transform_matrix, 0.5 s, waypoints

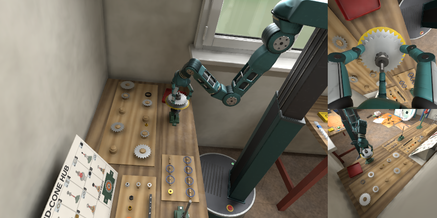R 444 17 179, -1 1 -100, -72 69 1, 95, tips 0 -55 153, 48 27 153, -50 29 153. Base. Camera 321 980 914, 15 -74 -66, -95 -29 11
matrix: -0.689 -0.724 -0.008 0.444 -0.724 0.689 0.010 0.017 -0.002 0.013 -1.000 0.179; gripper: 0.095; thumb: 0.000 -0.055 0.153; index: 0.048 0.027 0.153; middle: -0.050 0.029 0.153
base: 0.000 0.000 0.000

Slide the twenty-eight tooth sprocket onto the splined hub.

matrix: -0.690 -0.724 -0.007 0.443 -0.724 0.690 0.010 0.017 -0.002 0.012 -1.000 0.166; gripper: 0.081; thumb: 0.000 -0.042 0.152; index: 0.030 0.010 0.150; middle: -0.034 0.016 0.151
